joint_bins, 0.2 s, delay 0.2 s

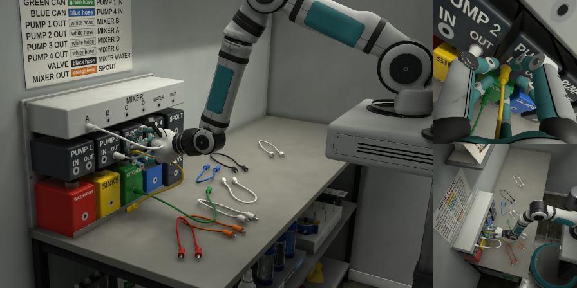R joints -11 58 107 12 -60 105, 754 97 193, 96 2 -28, -7 -95 -30, 39, tips 0 -29 146, 25 -8 145, 16 21 146, -16 22 145, -26 -9 146. Torso joints 878. Base. Camera -116 1213 641, 46 -84 -29, -87 -49 3

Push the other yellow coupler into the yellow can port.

128 127 129 128 128 128 79 128 126 128 130 127 128 128 128 128 127 129 128 126 128 128 128 128 128 128
